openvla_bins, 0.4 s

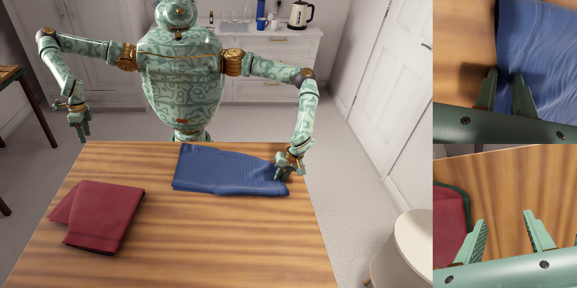R -541 -32 1146, -2 85 53, -10 -53 84, 51. L 264 142 1154, -24 73 63, -97 -23 -10, 21. Base. Camera 866, 0 -77 -64

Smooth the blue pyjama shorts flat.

128 128 128 128 128 128 117 124 128 129 128 127 128 29 128 128 128
